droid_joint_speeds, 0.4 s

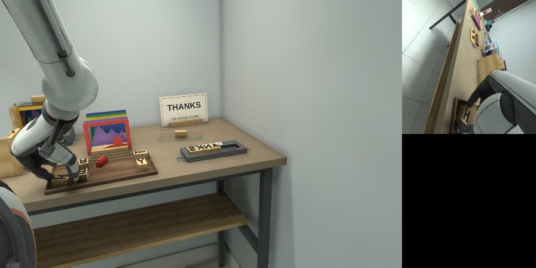R joints -7 5 133 72 34 -162, 549 163 833, 46 -6 -89, 15 99 1, 23, tips 22 35 176, 22 98 178, 9 61 105, -14 57 94, -30 55 85. Torso joints 414. Camera -68 -178 1125, 95 -1 -31, -2 -100 -4

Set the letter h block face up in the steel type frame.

[0.00, 0.00, 0.00, 0.00, 0.00, 0.00, 0.88, 0.000, 0.005, 0.000, 0.001, -0.011, 0.000, 0.000, 0.000, 0.000, 0.000, 0.000, 0.000, 0.000, 0.000, 0.000, 0.000]
